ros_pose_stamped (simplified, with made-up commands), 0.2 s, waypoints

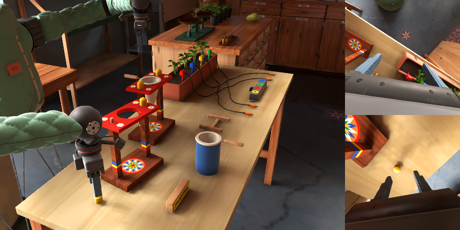R 564 -430 77, 1 0 -100, 50 -87 1, 58. L 579 322 281, 0 0 -100, 0 100 0, 110. Base. Camera 872 -1168 697, -9 88 -46, 99 10 -1
right_pose: {position: {x: 0.5641, y: -0.4304, z: 0.0769}, orientation: {x: 0.966, y: 0.259, z: 0.003, w: 0.003}}
right_gripper: {position: 0.0580}
left_pose: {position: {x: 0.5790, y: 0.3223, z: 0.2813}, orientation: {x: 0.000, y: -1.000, z: -0.001, w: 0.001}}
left_gripper: {position: 0.1100}
base: {forward: 0.0000, left: 0.0000, turn_left: 0.000}

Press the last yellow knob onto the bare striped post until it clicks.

right_pose: {position: {x: 0.5605, y: -0.4142, z: 0.0634}, orientation: {x: 0.966, y: 0.258, z: 0.003, w: 0.000}}
left_pose: {position: {x: 0.5788, y: 0.3222, z: 0.2814}, orientation: {x: 0.000, y: -1.000, z: -0.001, w: 0.001}}
